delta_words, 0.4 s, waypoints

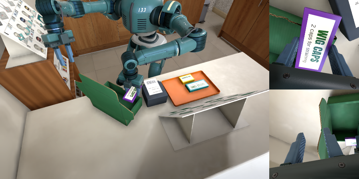R -315 402 495, 7 93 -36, 52 28 81, 36. L -38 596 468, 1 100 1, 90 0 -43, 56. Base. Camera 717, -3 78 63, 100 4 0

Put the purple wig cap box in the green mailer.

R right 0 tipaway 0 L left 118 down 26 away 13 cw 8 tipleft 1 close 4
